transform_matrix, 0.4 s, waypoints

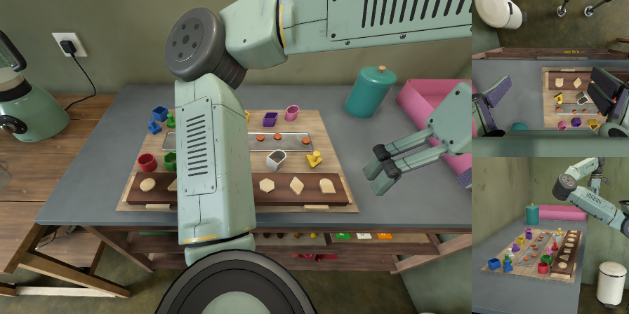R 399 -264 1042, 0 0 -100, 0 100 0, 120. Base. Head 0 50. Camera 233 0 1297, 65 0 -76, 0 -100 0
matrix: -1.000 0.001 -0.001 0.399 0.001 1.000 -0.001 -0.264 0.001 -0.001 -1.000 1.042; gripper: 0.120
base: 0.000 0.000 0.000
head: 0.002 0.869

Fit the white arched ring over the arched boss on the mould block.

matrix: -0.992 -0.130 0.000 0.439 -0.130 0.992 0.000 -0.234 0.000 0.000 -1.000 1.022; gripper: 0.074
